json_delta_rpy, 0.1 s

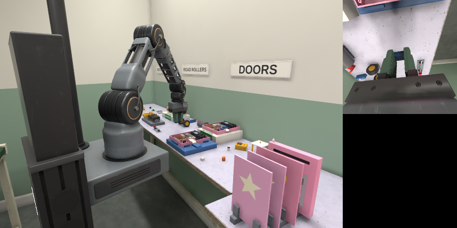R 480 181 97, 0 1 -100, -99 17 0, 19. Base. Camera -227 -613 385, 62 75 -23, 77 -64 -2

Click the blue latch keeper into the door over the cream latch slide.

{"arm": {"position": {"x": -10.4, "y": -25.1, "z": 0.0}, "rotation": {"roll": 0.0, "pitch": 0.0, "yaw": -0.3}, "grip": 0.10}}
